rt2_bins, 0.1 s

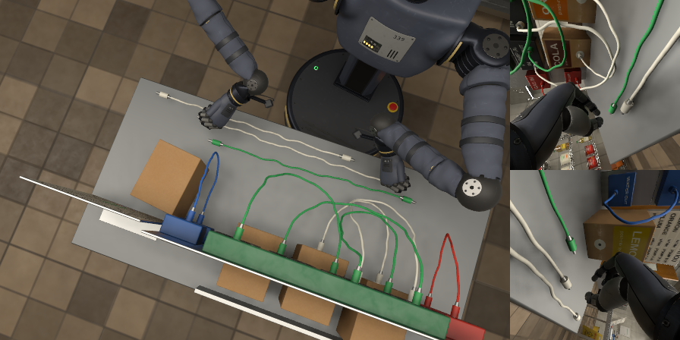R 464 -379 76, 13 -73 -67, 98 18 0, 12, tips 15 28 125, 15 66 126, 6 44 74, -10 40 66, -22 39 60. L 357 260 74, -12 73 -67, -99 -16 0, 0, tips 15 -38 124, 16 -56 126, 6 -43 74, -10 -40 66, -21 -39 60. Base. Camera 714 -31 1345, -13 -10 -99, -49 87 -2

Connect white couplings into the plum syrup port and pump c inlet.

0 128 128 128 128 128 128 219 128 128 128 128 128 128 128 128 128 128 128 128 128 128 128 128 125 128 128 128 128 254 128 128 128 128 128 128 128 128 128 128 128 128 128 128 128 128 128 128
